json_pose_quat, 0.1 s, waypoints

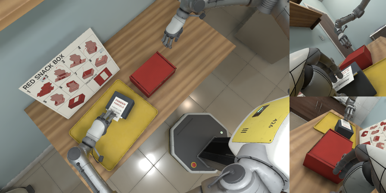R 632 -136 134, -10 1 -99, 3 100 0, 37, tips 14 24 134, 25 78 136, 6 77 135, -11 78 131. L 572 395 87, 18 -59 -79, -23 75 -62, 32, tips 15 -27 134, 25 -75 136, 7 -75 135, -11 -43 71. Base. Camera 375 346 939, 18 -18 -97, -71 -71 0
{"right": {"position": [0.632, -0.136, 0.134], "rotation": [0.052, -0.016, -0.999, -0.002], "gripper": 0.037, "thumb": [0.014, 0.024, 0.134], "index": [0.025, 0.078, 0.136], "middle": [0.006, 0.077, 0.135], "ring": [-0.011, 0.078, 0.131]}, "left": {"position": [0.572, 0.395, 0.087], "rotation": [0.048, -0.140, 0.935, -0.324], "gripper": 0.032, "thumb": [0.015, -0.027, 0.134], "index": [0.025, -0.075, 0.136], "middle": [0.007, -0.075, 0.135], "ring": [-0.011, -0.043, 0.071]}, "base": [0.000, 0.000, 0.000]}

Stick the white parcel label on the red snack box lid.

{"right": {"rotation": [0.051, -0.023, -0.998, -0.002], "index": [0.024, 0.078, 0.136]}, "left": {"position": [0.578, 0.373, 0.085], "rotation": [0.049, -0.141, 0.934, -0.324], "gripper": 0.029, "thumb": [0.015, -0.029, 0.134], "index": [0.025, -0.072, 0.136], "middle": [0.007, -0.073, 0.135]}}
